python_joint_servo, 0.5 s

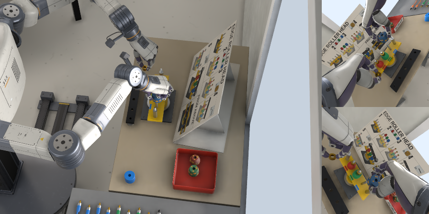R joints 95 14 -89 81 -110 65 -136, 630 63 153, 0 0 -100, 88 47 0, 31, tips 15 23 124, 24 69 126, 6 69 125, -10 41 58, -21 40 52. L joints 72 54 -62 110 68 -73 27, 565 199 137, 0 0 -100, -90 43 0, 6, tips 15 -31 124, 16 -59 126, 7 -45 63, -10 -42 56, -22 -42 51. Torso joints 660. Base. Camera 798 -1005 1768, -8 53 -84, 99 13 -1
right.servo_j([1.663, 0.239, -1.561, 1.412, -1.921, 1.131, -2.365])
right.gripper.move(0.031)
right.move_thumb(0.015, 0.023, 0.124)
right.move_index(0.024, 0.069, 0.126)
right.move_middle(0.006, 0.069, 0.125)
right.move_ring(-0.010, 0.041, 0.058)
right.move_little(-0.021, 0.040, 0.052)
left.servo_j([1.256, 0.947, -1.074, 1.925, 1.191, -1.274, 0.472])
left.gripper.move(0.006)
left.move_thumb(0.015, -0.031, 0.124)
left.move_index(0.016, -0.059, 0.126)
left.move_middle(0.007, -0.045, 0.063)
left.move_ring(-0.010, -0.042, 0.056)
left.move_little(-0.022, -0.042, 0.051)
torso.move(0.660)
base.move(0.000, 0.000, 0.000)

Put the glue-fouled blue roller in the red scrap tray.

right.servo_j([1.678, 0.360, -1.553, 1.312, -1.894, 1.143, -2.423])
right.gripper.move(0.016)
right.move_thumb(0.015, 0.034, 0.122)
right.move_index(0.023, 0.062, 0.125)
right.move_middle(0.006, 0.065, 0.123)
right.move_ring(-0.011, 0.044, 0.055)
right.move_little(-0.022, 0.042, 0.050)
left.servo_j([1.256, 0.948, -1.074, 1.926, 1.191, -1.274, 0.473])
left.gripper.move(0.000)
left.move_thumb(0.016, -0.040, 0.122)
left.move_index(0.017, -0.051, 0.123)
left.move_ring(-0.011, -0.043, 0.055)
left.move_little(-0.021, -0.041, 0.052)
